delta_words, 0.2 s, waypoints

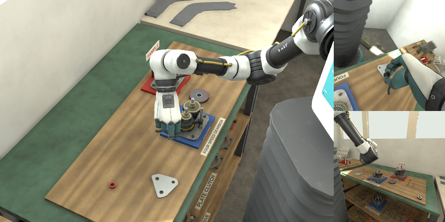R 23 904 819, 0 100 0, 10 0 -99, 11, tips 16 32 124, 23 59 125, 6 58 125, -10 43 56, -22 42 51. Camera 1074, 0 70 71, 100 -1 0

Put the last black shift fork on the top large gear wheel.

R right 24 away 47 cw 7 close 11t500513496i499493498m500494497r500500500l500500500
